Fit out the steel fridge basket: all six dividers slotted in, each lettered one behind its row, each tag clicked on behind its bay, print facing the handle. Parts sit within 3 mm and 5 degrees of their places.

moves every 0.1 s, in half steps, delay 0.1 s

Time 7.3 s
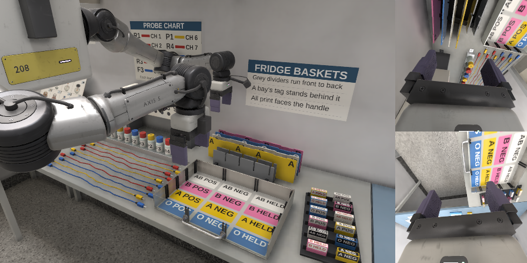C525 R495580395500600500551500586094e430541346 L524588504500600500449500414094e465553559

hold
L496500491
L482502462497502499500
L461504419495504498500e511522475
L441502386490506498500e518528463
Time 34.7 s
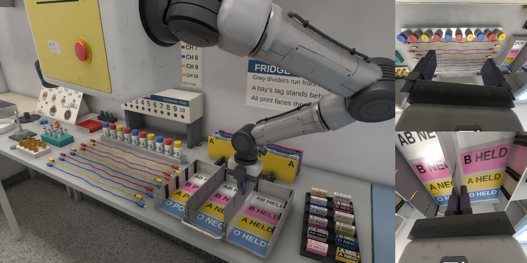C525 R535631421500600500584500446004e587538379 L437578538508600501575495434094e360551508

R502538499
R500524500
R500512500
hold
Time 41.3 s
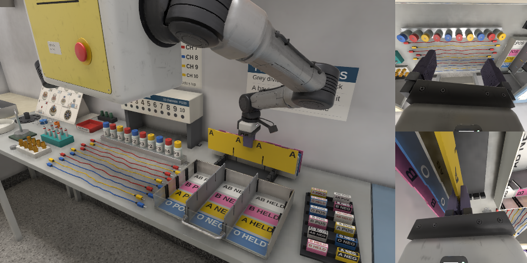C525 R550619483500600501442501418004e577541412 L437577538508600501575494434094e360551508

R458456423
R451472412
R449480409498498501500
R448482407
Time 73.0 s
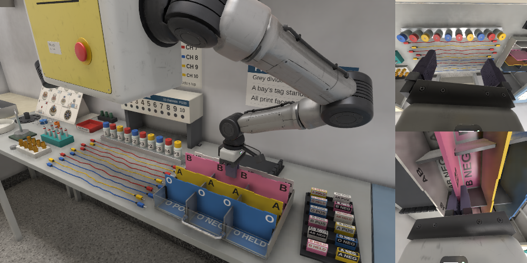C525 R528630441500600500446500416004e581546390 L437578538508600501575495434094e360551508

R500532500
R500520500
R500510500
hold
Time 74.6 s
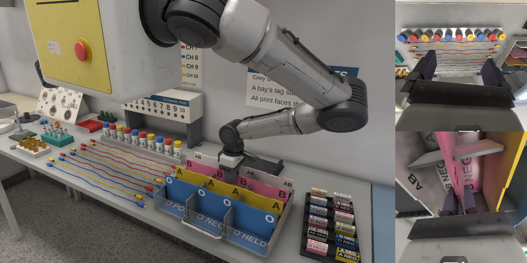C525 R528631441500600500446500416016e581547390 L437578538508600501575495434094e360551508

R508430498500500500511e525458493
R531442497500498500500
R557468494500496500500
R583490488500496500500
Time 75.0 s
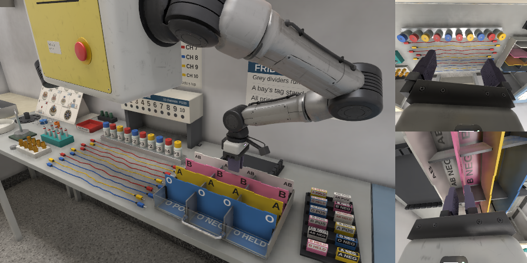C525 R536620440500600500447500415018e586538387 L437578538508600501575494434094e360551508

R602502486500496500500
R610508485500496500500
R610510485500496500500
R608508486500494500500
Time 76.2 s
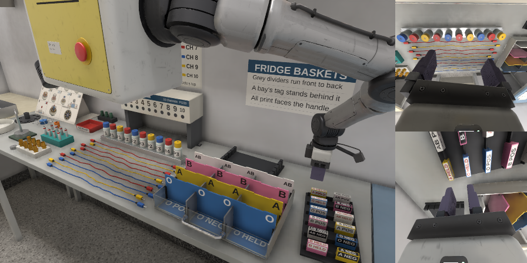C525 R603625431500600499456499410027e592525370 L437578538508600501575495434094e360551508

R602516486502494499500
R578538488
R548556495
R521558497500498500500e486538537
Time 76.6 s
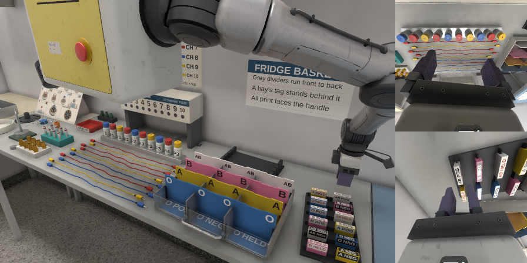C525 R620632429500600500458500409027e590531376 L437578538508600501575495434094e360551508

R506542499
R501522502
R498508501
hold
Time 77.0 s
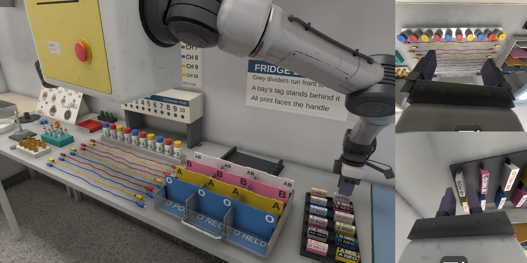C525 R621637429500600500459500409027e588535379 L437578538508600501575495434094e360551508

hold
R500516500
R498534501
R495546503
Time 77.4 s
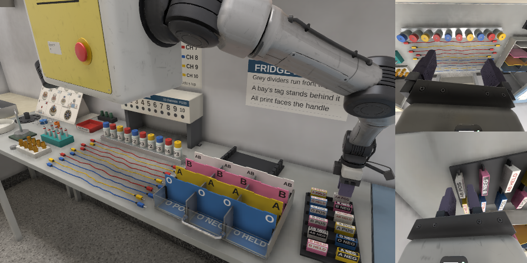C525 R621641429500600500459500409027e587538381 L437578538508600501575494434094e360551508

R496546502500500500473
R498532501
R500516500
R502506499
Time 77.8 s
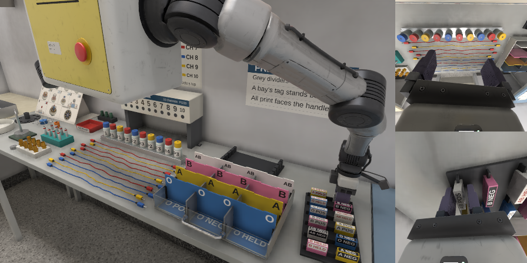C525 R621648429500600500459500409020e584543385 L437578538508600501575495434094e360551508

hold
hold
hold
hold
R500486500
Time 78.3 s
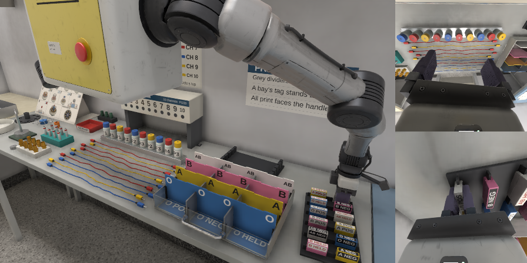C525 R621648429500600500459500409012e583544385 L437578538508600501575494434094e360551508

R496466502
R485440505
R466426513500502500500e532434463
R437438525500504500500e524442476
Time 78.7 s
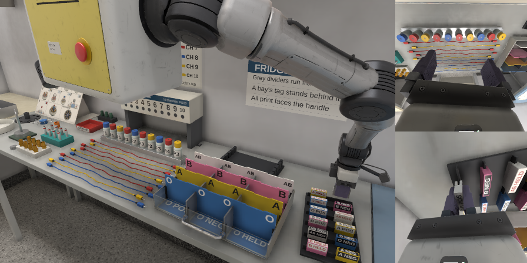C525 R617637430500600500458500409012e589534379 L437578538508600501575494434094e360551508

R410460535498504501500
R395476540499504503500
R394480542501504502500
R395480540500504500500
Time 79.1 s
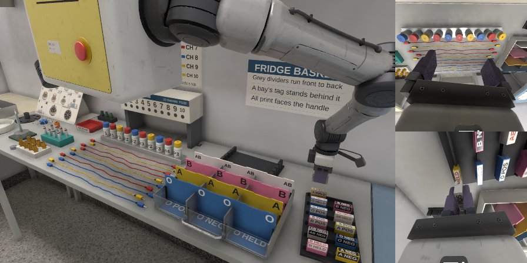C525 R597630438500600500456500410012e590529378 L437578538508600501575494434094e360551508

R394480542500504500500e500498529
R394482542500504500500e498500534
R394482542501504502500e495506537
R395482540501504502500
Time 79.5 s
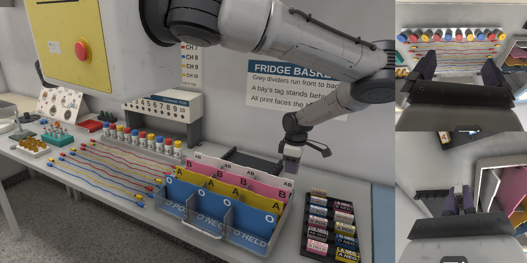C525 R575626447500600500453500412012e590529384 L437578538508600501575495434094e360551508

R395480540500504500500
R394480542498504501500
R394480542
R393482540500504500500
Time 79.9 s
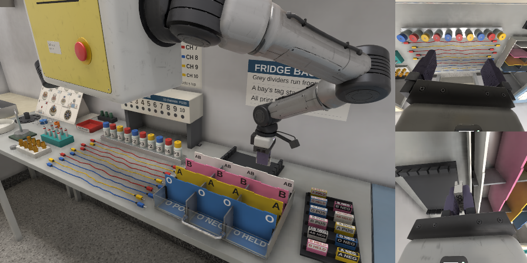C525 R552622455500600500451500413012e587533395 L437578538508600501575495434094e360551508

R395482540e474518567
R396482541501504502500
R397480543
R395482540500504500500
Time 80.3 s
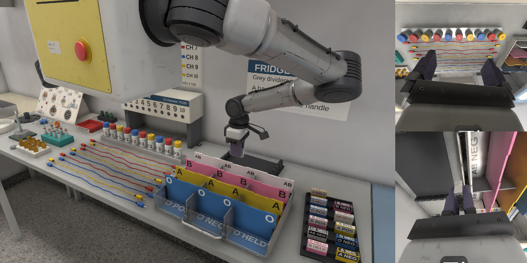C525 R527617465500600500448500415012e580538409 L437578538508600501575495434094e360551508

R397484539500504500500
R412496534
R435514526500502500500e458522548
R464532512500502500500
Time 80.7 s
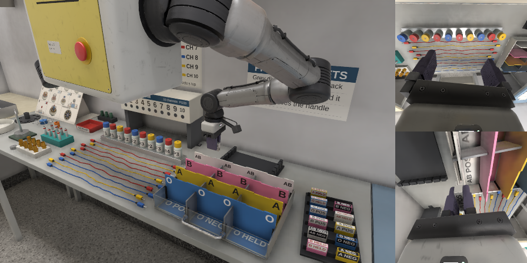C525 R510618471500600500446500416012e570543421 L437578538508600501575495434094e360551508

R486538504
R500528500
R502514499
hold
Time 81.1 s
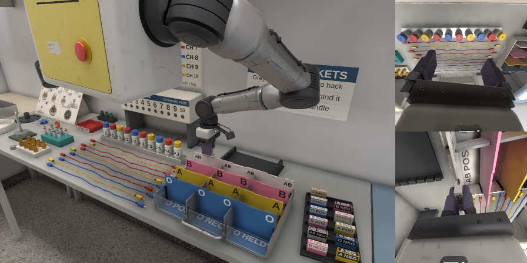C525 R510623471500600500446500416012e568546422 L437578538508600501575495434094e360551508

hold
hold
R501510502
R503518501
R500522500
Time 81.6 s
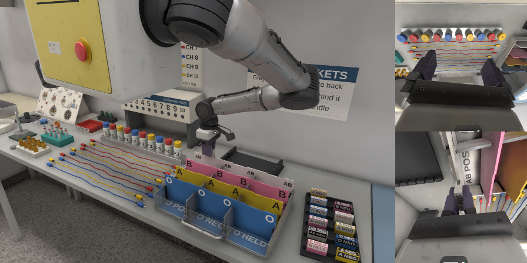C525 R510625471500600500446500416012e567547422 L437578538508600501575495434094e360551508

R500522500
R500524500
R502524499
R501524497
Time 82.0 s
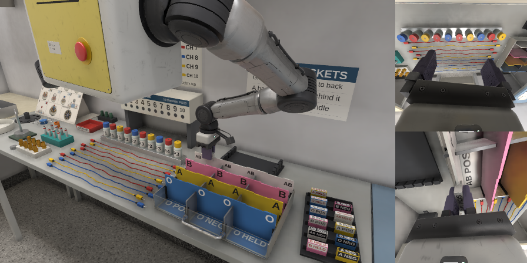C525 R510628471500600500446500416012e566548422 L438578538508600501575494434094e360551508

hold
hold
R501514497500502500515
R501504497
hold
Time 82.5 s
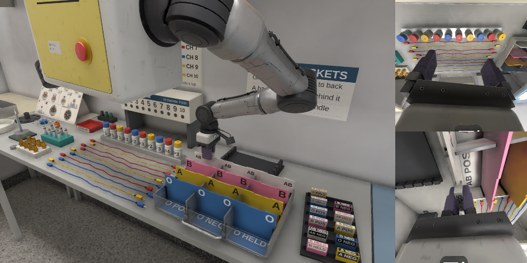C525 R510628471499600500446500416012e566549422 L437578538508600501575494434094e360551508

hold
R500498500
hold
R500498500
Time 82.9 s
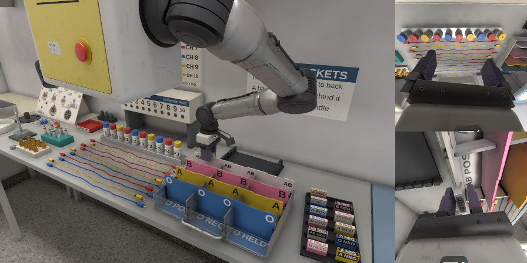C525 R510628471500600500445500416027e566549422 L437577538508600501575495434094e360551508

hold
R501496502
R500484500
R502468499
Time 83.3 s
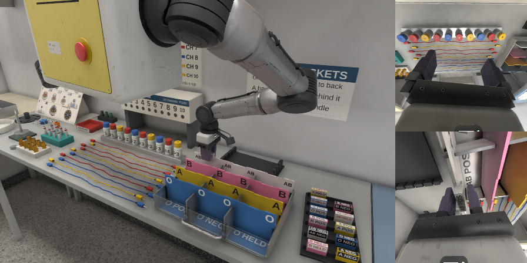C525 R510627471500600500445500416027e567548422 L437578538508600501575495434094e360551508

R511442491500498500500
R526424479e542450485
R551440457499496498500
R571470439499494498500
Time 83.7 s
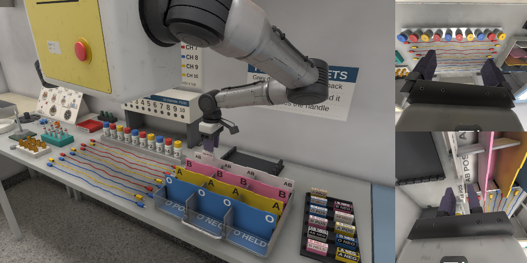C525 R515614467500600500447500415027e575540418 L437577538508600501575494434094e360551508

R582498425
R586510423500496500500
R586518423500496500500
R584518424500496500500
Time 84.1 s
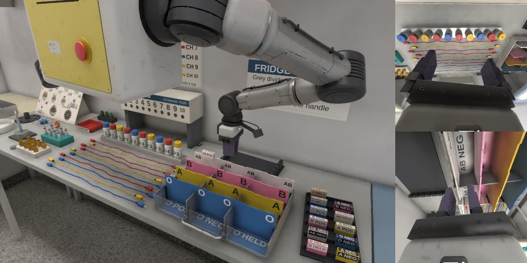C525 R535615449500600500450501413027e585535398 L437578538508600501575494434094e360551508

R586518423498496501500e531468409
R587518425500496500500e525466411
R587518425500496500500
R584518424500496500500
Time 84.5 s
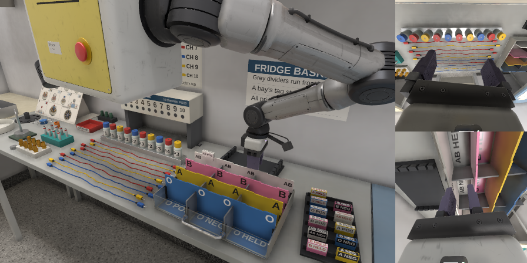C525 R551618435500600500452500412027e591528378 L437578538508600501575494434094e360551508

R586516423500496500500
R587516425500496500500
R587518425499496498500
R585518426499496498500e497472440
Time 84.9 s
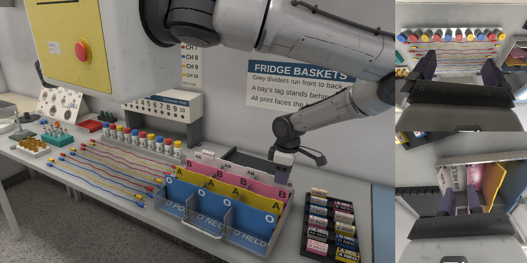C525 R570622419500600500455500411027e591522361 L437578538508600501575494434094e360551508

R582518425500494500500
R581522427500494500500
R565544441
R544562462500498500500
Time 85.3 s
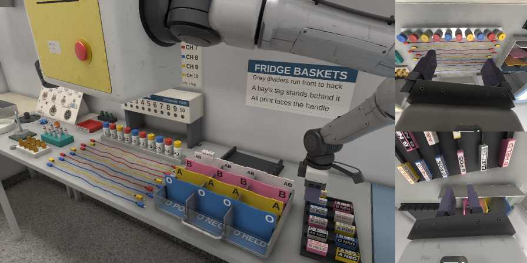C525 R587630403500600500458500409027e590519352 L438578537508600501575494434094e360551508

R521558484
R506542495
R500522500
hold
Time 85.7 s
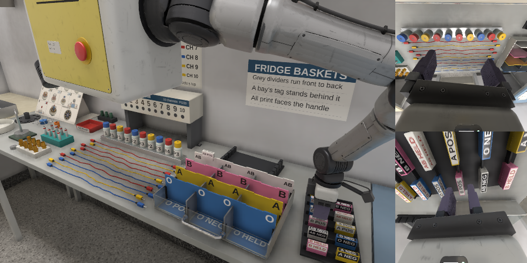C525 R589637402500600500459500409027e590524355 L437578538508600501575495434094e360551508

R500500500
hold
R500502500
R500516500
R500534500
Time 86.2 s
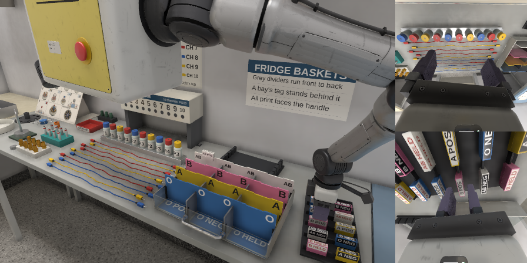C525 R589639402500600500459500409027e590525356 L437578538508600501575494434094e360551508

R498544501
R498544501500500500473e497528532
R500532500
R503516501
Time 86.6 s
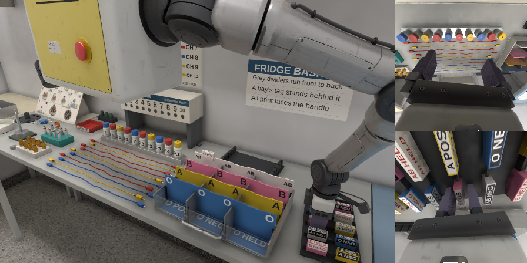C525 R589647402500600500459500409027e589530361 L437578538508600501575495434094e360551508

hold
R500502500
hold
hold
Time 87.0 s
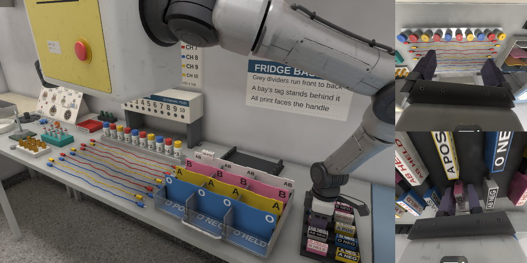C525 R589648402500600500459500409026e589531362 L437578538508600501575495434094e360551508

hold
hold
hold
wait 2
R500484500
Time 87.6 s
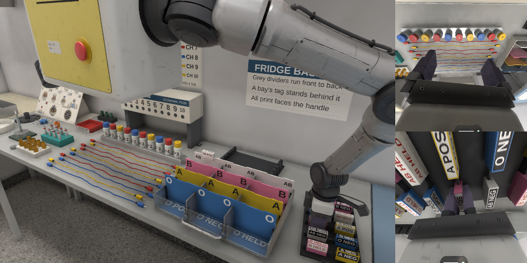C525 R589648402500600500459500409012e589531362 L437578538508600501575495434094e360551508

R500466500
R498440501
R492418506500502500500
R476408515
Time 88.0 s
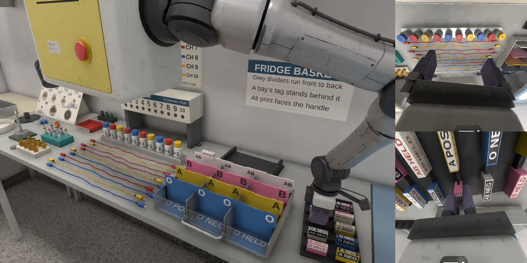C525 R588639402500600500459500409012e590523355 L437578538508600501575494434094e360551508

R457412526498502501500
R435432541498504501500
R420452552500506500500
R412472558501506502500e508510542
